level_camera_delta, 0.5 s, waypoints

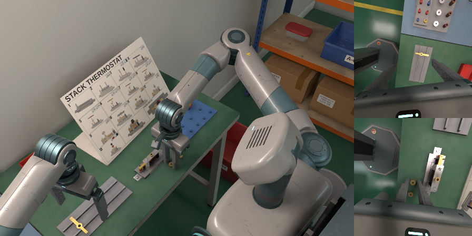R -30 1002 689, 0 100 0, -78 0 63, 29. L -271 856 438, 0 100 0, -94 0 35, 128. Base. Camera 1026, -1 74 67, 100 1 0

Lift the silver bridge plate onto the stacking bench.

R455441509500500500504 L500500500 B500500500
